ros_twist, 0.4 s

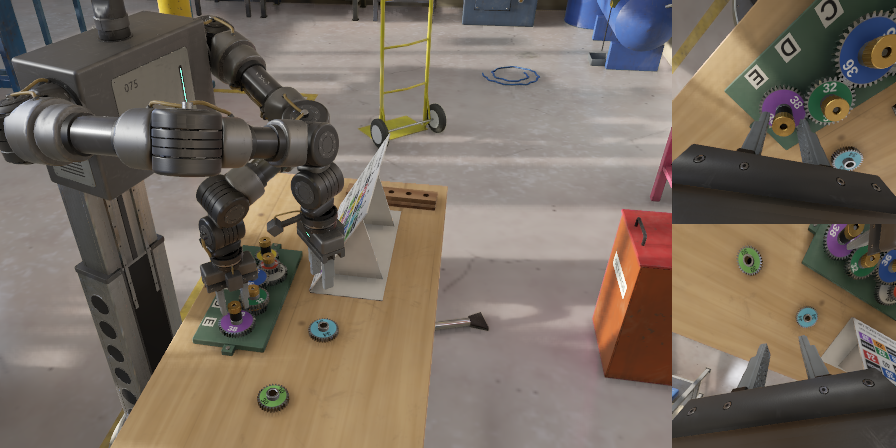R 540 -55 225, 0 0 -100, -84 54 0, 41. L 324 -80 77, 0 0 -100, 57 82 0, 39. Base. Camera 1032 -856 988, -41 72 -56, 88 48 -2

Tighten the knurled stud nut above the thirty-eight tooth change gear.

right_twist: {linear: {x: 0.000, y: 0.000, z: 0.000}, angular: {x: 0.00, y: 0.00, z: 0.00}}
right_gripper: {position: 0.041}
left_twist: {linear: {x: -0.002, y: 0.001, z: 0.000}, angular: {x: 0.00, y: 0.00, z: 0.01}}
left_gripper: {position: 0.000}
cmd_vel: {linear: {x: 0.000, y: 0.000}, angular: {z: 0.000}}
